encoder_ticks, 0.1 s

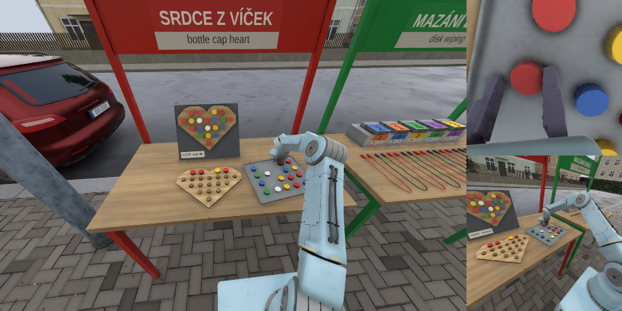R joints 28 58 27 71 -64 54 -132, 725 -199 24, 23 -25 -94, -71 -70 1, 41. Torso joints 508. Base. Camera 26 176 659, 78 -8 -62, -10 -100 0
2362,2712,2360,2859,1322,2661,549,41,508,0,0,2048

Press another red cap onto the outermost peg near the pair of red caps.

2361,2713,2360,2858,1322,2661,548,41,508,0,0,2048
